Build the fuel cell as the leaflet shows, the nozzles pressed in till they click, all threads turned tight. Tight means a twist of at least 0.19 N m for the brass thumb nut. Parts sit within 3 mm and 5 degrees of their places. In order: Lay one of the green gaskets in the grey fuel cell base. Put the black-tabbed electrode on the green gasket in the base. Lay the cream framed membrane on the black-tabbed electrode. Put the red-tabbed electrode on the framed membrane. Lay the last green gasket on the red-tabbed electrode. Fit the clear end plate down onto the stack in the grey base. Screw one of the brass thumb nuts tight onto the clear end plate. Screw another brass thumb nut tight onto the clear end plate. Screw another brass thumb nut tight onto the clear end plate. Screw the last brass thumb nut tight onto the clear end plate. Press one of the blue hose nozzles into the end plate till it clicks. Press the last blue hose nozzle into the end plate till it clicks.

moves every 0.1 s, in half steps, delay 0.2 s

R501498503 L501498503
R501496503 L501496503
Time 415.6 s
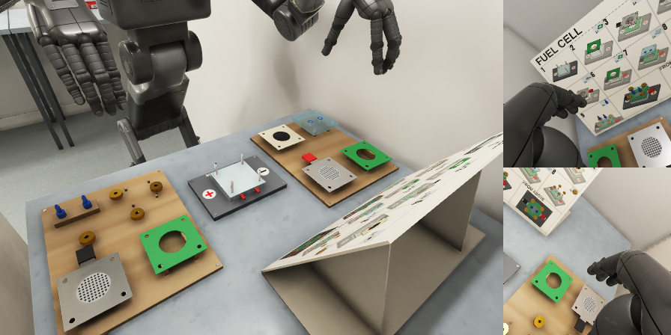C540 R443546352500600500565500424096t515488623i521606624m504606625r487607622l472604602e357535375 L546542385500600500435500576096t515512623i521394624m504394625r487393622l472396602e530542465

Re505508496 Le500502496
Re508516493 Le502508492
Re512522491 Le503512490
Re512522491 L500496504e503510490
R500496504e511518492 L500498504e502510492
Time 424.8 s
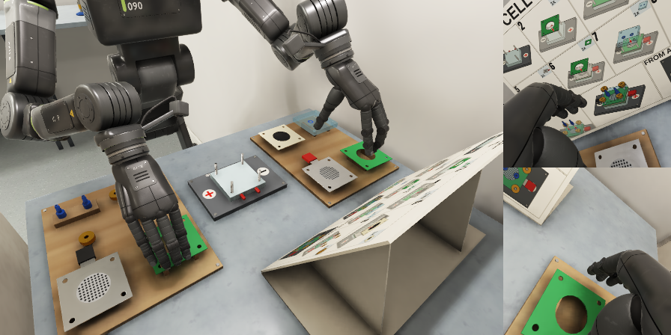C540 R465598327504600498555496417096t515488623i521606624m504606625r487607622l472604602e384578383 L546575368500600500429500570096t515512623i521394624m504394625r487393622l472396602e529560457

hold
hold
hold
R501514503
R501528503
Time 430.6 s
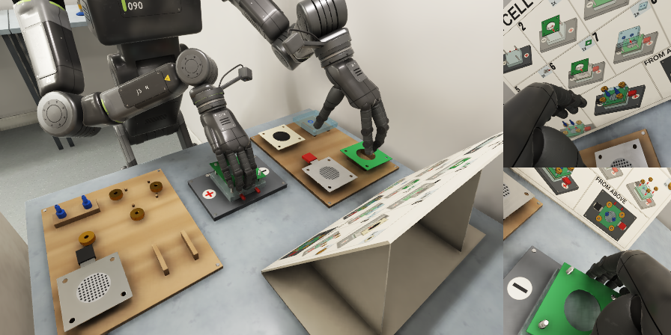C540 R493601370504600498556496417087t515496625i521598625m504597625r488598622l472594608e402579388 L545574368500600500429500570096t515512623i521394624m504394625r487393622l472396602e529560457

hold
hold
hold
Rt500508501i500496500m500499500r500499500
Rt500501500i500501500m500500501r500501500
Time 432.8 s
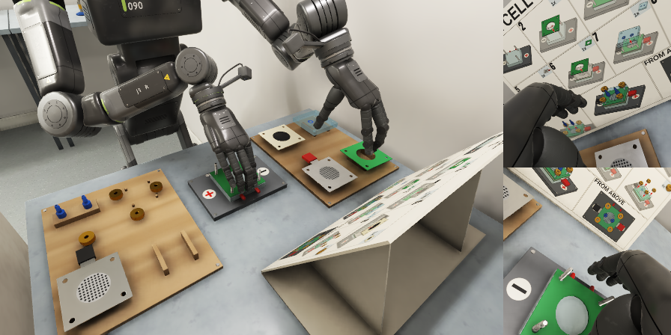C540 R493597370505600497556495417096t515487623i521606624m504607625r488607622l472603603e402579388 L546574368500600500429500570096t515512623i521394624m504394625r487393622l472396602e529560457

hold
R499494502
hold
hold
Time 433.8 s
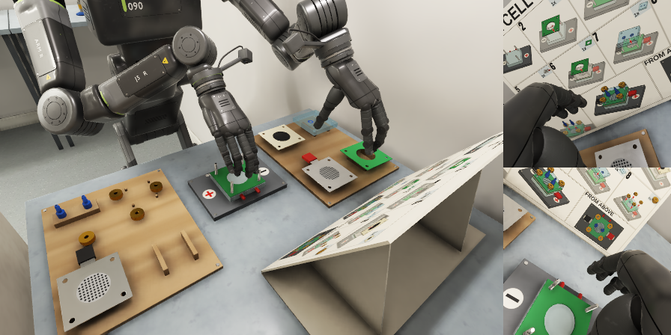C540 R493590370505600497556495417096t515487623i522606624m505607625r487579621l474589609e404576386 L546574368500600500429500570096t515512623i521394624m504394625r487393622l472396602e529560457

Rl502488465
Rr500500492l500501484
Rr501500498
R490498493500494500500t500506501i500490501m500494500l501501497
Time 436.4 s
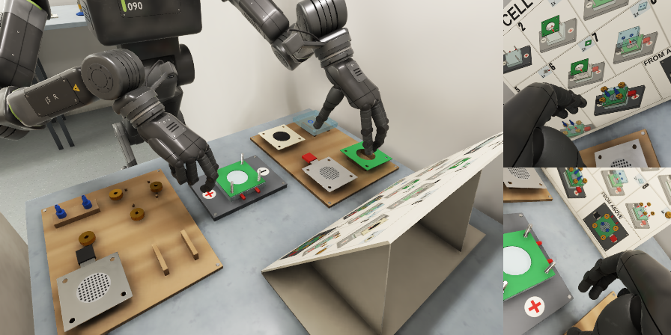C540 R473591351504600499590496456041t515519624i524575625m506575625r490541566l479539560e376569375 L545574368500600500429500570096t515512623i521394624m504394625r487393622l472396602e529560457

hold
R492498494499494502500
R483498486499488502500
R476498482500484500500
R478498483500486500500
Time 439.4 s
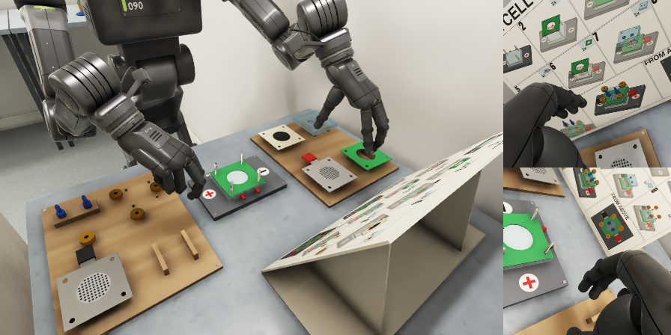C540 R466591345503600500597497475041t515519624i524575625m506575625r490541566l479539560e393585394 L546574368500600500429500570096t515512623i521394624m504394625r487393622l472396602e529560457

R471498475500478500500
R469498474499476502500
R464498471499474502500
R466500472500476500500
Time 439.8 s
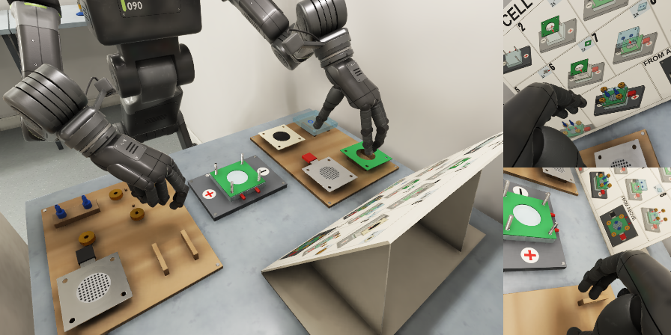C540 R459592339503600500600497492041t515519624i524575625m506575625r490541566l479539560e388581387 L545574368500600500429500570096t515512623i521394624m504394625r487393622l472396602e529560457

R469500474500478500500
R465500469500474500500
R457502464499468502500
R451504458499464502500
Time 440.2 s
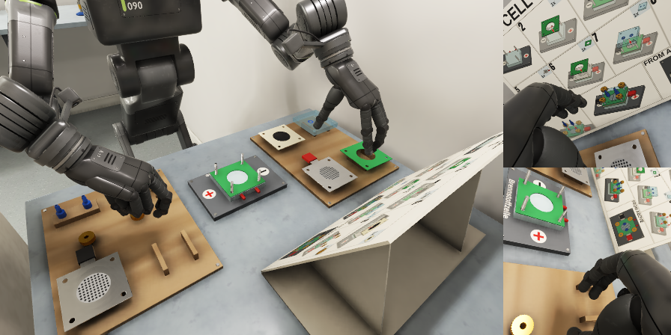C540 R452592333502600501600498509041t515519624i524575625m506575625r490541566l479539560e385577382 L545574368500600500429500570096t515512623i521394624m504394625r487393622l472396602e529560457

R450508456499462502500
R450512456499462502500
R450514459499464502500
R457514464499468502500
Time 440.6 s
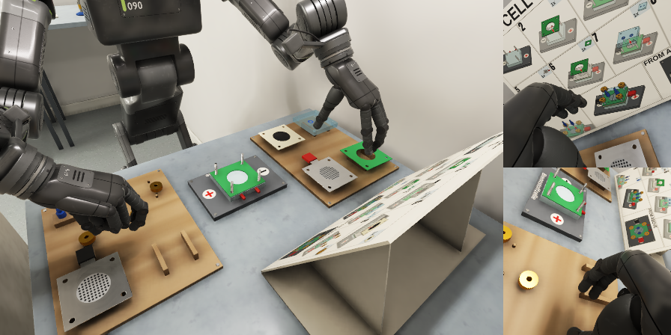C540 R443593324501600501595499533041t515519624i524575625m506575625r490541566l479539560e382569375 L545574368500600500429500570096t515512623i521394624m504394625r487393622l472396602e529560457

R464514471499472502500
R480508484
R493502496498494499500
hold
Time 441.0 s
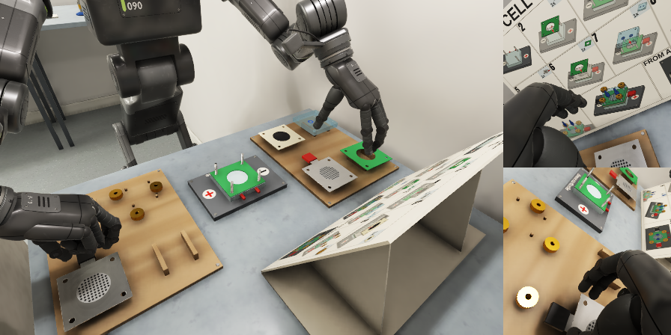C540 R434597316500600501585499553041t515519624i524575625m506575625r490541566l479539560e383560368 L545574368500600500429500570096t515512623i521394624m504394625r487393622l472396602e529560457

hold
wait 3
R501496503
hold
hold
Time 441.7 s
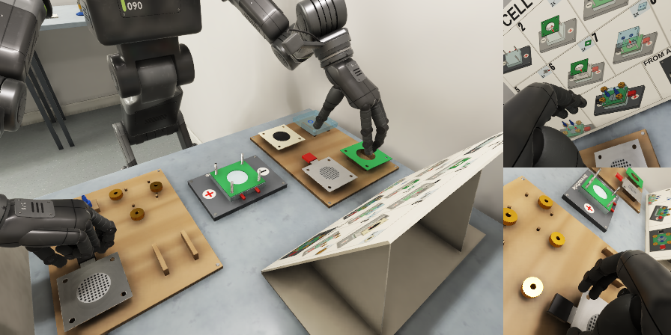C540 R433597316501600500583499555041t515519624i524575625m506575625r490541566l479539560e383559367 L545574368500600500429500570096t515512623i521394624m504394625r487393622l472396602e529560457

R494510513499500502500
R490524522
R488534521
R495530511
R498520506
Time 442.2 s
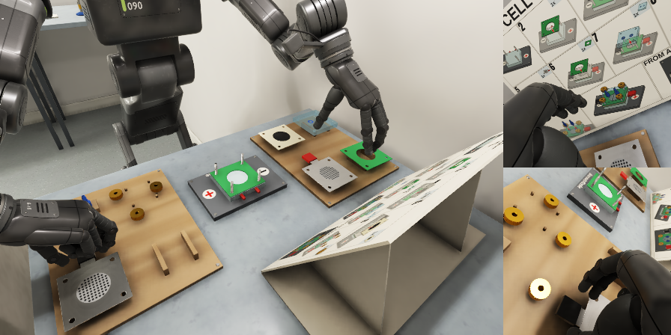C540 R432601318500600500583500556041t515519624i524575625m506575625r490541566l479539560e381562369 L545574368500600500429500570096t515512623i521394624m504394625r487393622l472396602e529560457

R501508503
hold
hold
hold
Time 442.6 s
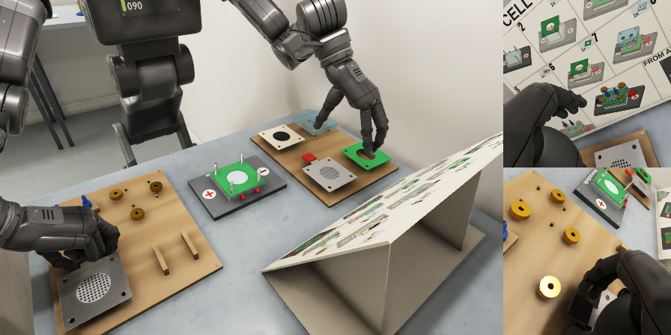C540 R431605318500600500583500555041t515519624i524575625m506575625r490541566l479539560e381564370 L545574368500600500429500570096t515512623i521394624m504394625r487393622l472396602e529560457

Rt500505500i500495500m500495500
hold
Ri500495500m500495500
Rt500504500i500495500m500495500
Ri500495500m500495500
Rt500504500i500495500m500495500
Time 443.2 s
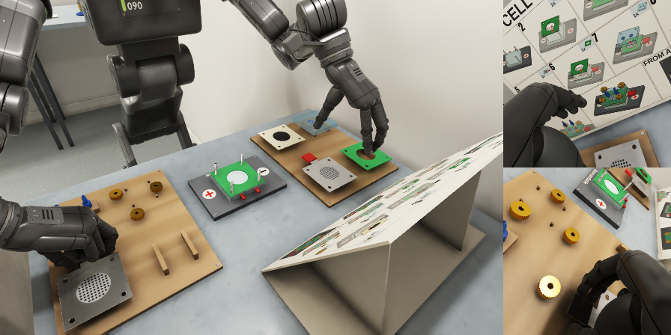C540 R431605318500600500583500555032t515523624i524570625m506570625r490541566l479539560e381564370 L545574368500600500429500570096t515512623i521394624m504394625r487393622l472396602e529560457

Rt500504500i500495500m500495500
Rt500499500i500495500m500498500
Rt500506499i499498499m500498499
Rt501519495i499493498m500493497r500500497l500500498
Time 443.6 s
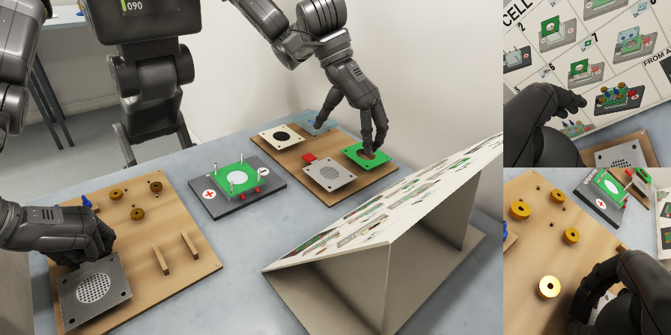C540 R431605318500600500583500555024t515526624i524565626m506565625r490541566l479539560e381564370 L545574368500600500429500570096t515512623i521394624m504394625r487393622l472396602e529560457

Rt503530490i498489496m500488495
Rt503530488i498486495m499486494r500500497l501500497
R501496503t503530488i498484494m499484493r500500497
R501492503l501501497
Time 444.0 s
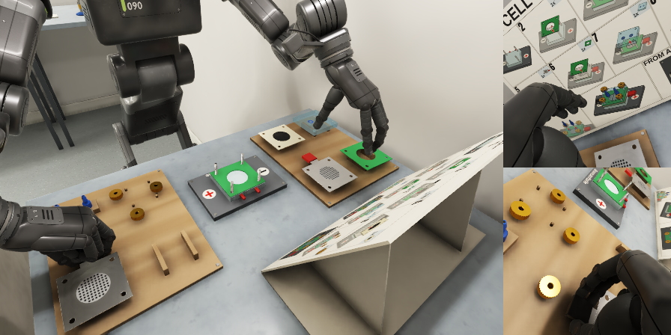C540 R431605318500600500583500555021t515528624i524564625m506564625r490541564l479539558e381564370 L545574368500600500429500570096t515512623i521394624m504394625r487393622l472396602e529560457

R501478503r500500497
R501458503498504499500t503530488l500500498
R501438506496514499500r500501497l500500498
R502428508492526497500
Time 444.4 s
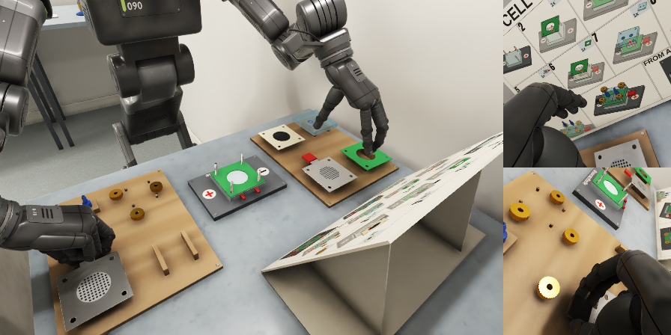C540 R431603319500600500583500555020t515528624i525563625m506564625r490541561l479540555e380564370 L545574368500600500429500570096t515512623i521394624m504394625r487393622l472396602e529560457

R513432516491534496500r500501497l500501498
R533450530493538496500
R552472545497538498500e513542535
R566488556498538499500t504530488r499501499l500501499
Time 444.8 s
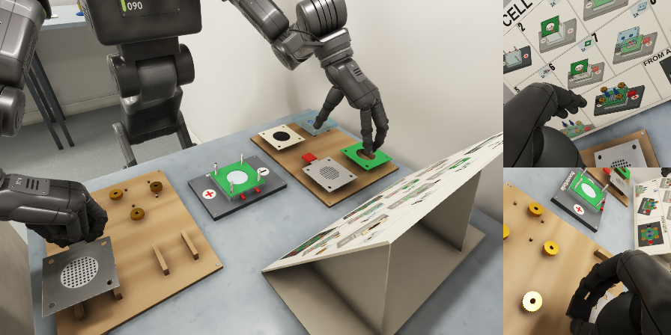C540 R432591319501600495591501542020t515528624i525563625m506564625r490541558l479540553e377566372 L545574368500600500429500570096t515512623i521394624m504394625r487393622l472396602e529560457

R574496562498540499500
R576500563500540500500
R576500563500540500500
R574498562500538500500
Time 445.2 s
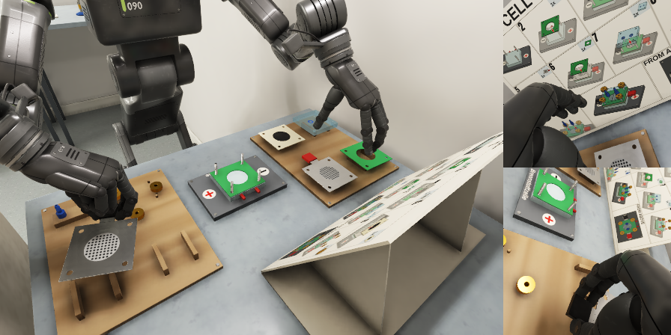C540 R446588331500600493599501513020t515528624i525563625m506564625r490542556l478542551e381576381 L545574368500600500429500570096t515512623i521394624m504394625r487393622l472396602e529560457

R574498562498538499500e549530542
R574498562500540500500e551526542
R576498563500540500500e536512525
R574498562500540500500e519498501
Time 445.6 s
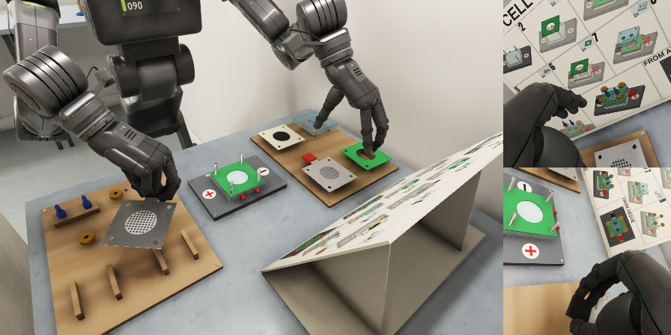C540 R459588341499600493599501489020t515528624i525563625m506564625r490542556l478542551e388581387 L545574368500600500429500570096t515512623i521394624m504394625r487393622l472396602e529560457

R572498561498538499500e516488487
R572498561499538497500e525482481
R574498562501540498500e537474477
R576500563501540498500e549468477
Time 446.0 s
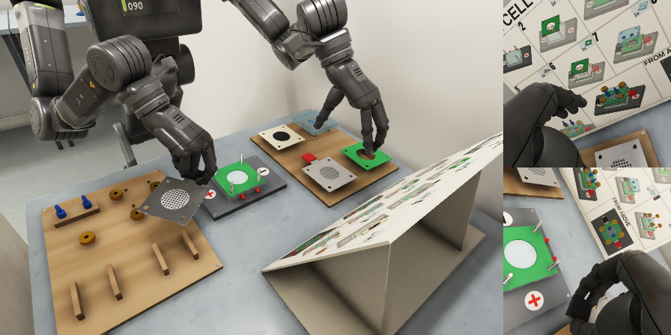C540 R475588354496600493593501462020t515528624i525563625m506564625r490542556l478542551e393582389 L545574368500600500429500570096t515512623i521394624m504394625r487393622l472396602e529560457

R574500562500540500500e561464481
R572498561500540500500e571460488
R572498561500540500500e585470509
R572498561500540500500e592478531
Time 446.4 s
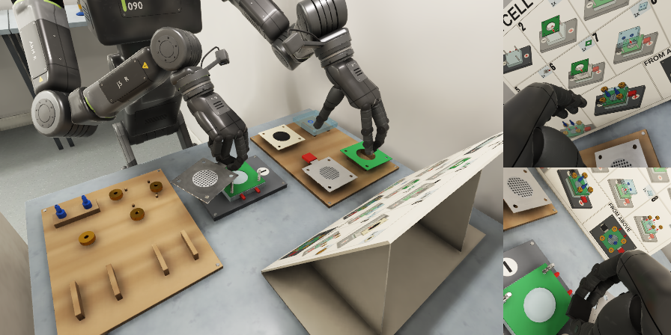C540 R490589366495600494579500439020t515528624i525563625m506564625r490542556l478542551e402576385 L545574368500600500429500570096t515512623i521394624m504394625r487393622l472396602e529560457

R561508553501534498500e576480530
R541522535498522499500e544480513
R519526518498512499500e519486501
R506516506
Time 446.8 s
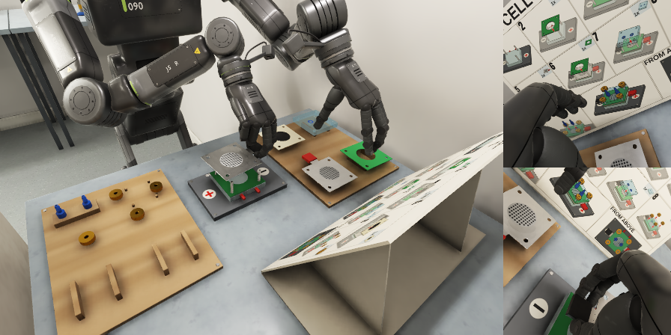C540 R504589377494600496560500420020t515528624i525563625m506564625r490542556l478542551e419571389 L546574368500600500429500570096t515512623i521394624m504394625r487393622l472396602e529560457

hold
hold
hold
hold
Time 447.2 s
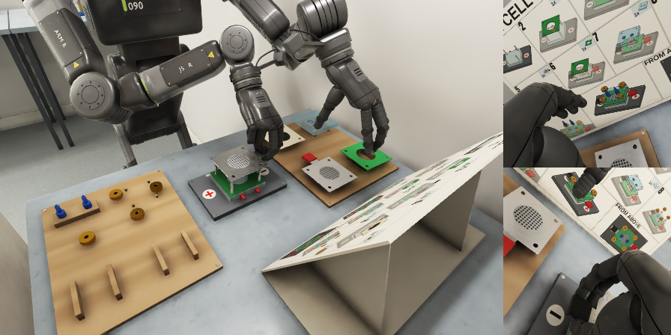C540 R507593379494600495556500417020t515528624i525563625m506564625r490542556l478542551e421569389 L546574368500600500429500570096t515512623i521394624m504394625r487393622l472396602e529560457

Rt505530488i497484495r500501500
R496496499502500501500
R494498498
hold
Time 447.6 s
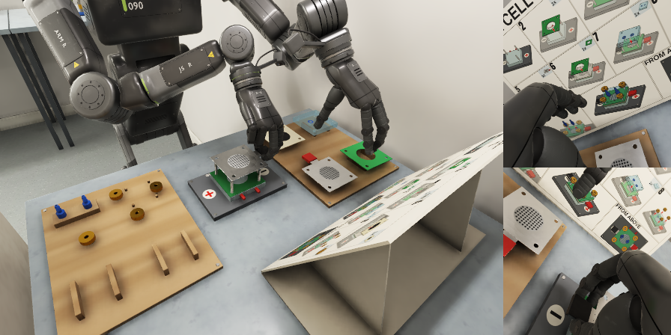C540 R507593379494600496556500417020t516528624i525563625m506564625r490542556l478542551e421569389 L546574368500600500429500570096t515512623i521394624m504394625r487393622l472396602e529560457

hold
hold
R497506498496498502500
R496514495492496504500
